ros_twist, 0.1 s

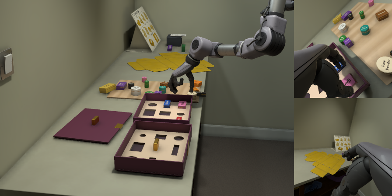R 431 -227 333, 38 42 -82, 92 -14 36, 96, tips 15 -12 123, 26 105 124, 5 106 125, -16 106 122, -40 102 103. L 352 435 81, -11 -8 -99, -80 -59 14, 57, tips 14 -11 124, 24 -83 125, 5 -83 125, -11 -40 63, -27 -38 57. Base. Camera -1012 1609 676, 77 -55 -33, -58 -81 0

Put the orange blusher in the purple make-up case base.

right_twist: {linear: {x: 0.000, y: 0.000, z: 0.000}, angular: {x: 0.00, y: 0.00, z: 0.00}}
right_gripper: {position: 0.096}
right_thumb: {thumb_x: 0.000, thumb_y: 0.000, thumb_z: 0.000}
right_index: {index_x: 0.000, index_y: 0.000, index_z: 0.000}
right_middle: {middle_x: 0.000, middle_y: 0.000, middle_z: 0.000}
right_ring: {ring_x: 0.000, ring_y: 0.000, ring_z: 0.000}
right_little: {little_x: 0.000, little_y: 0.000, little_z: 0.000}
left_twist: {linear: {x: 0.072, y: -0.094, z: 0.002}, angular: {x: 0.08, y: -0.01, z: -0.72}}
left_gripper: {position: 0.058}
left_thumb: {thumb_x: 0.000, thumb_y: 0.000, thumb_z: 0.000}
left_index: {index_x: 0.000, index_y: 0.000, index_z: 0.000}
left_middle: {middle_x: 0.000, middle_y: 0.000, middle_z: 0.000}
left_ring: {ring_x: 0.000, ring_y: 0.000, ring_z: 0.000}
left_little: {little_x: -0.004, little_y: 0.001, little_z: 0.014}
cmd_vel: {linear: {x: 0.000, y: 0.000}, angular: {z: 0.00}}
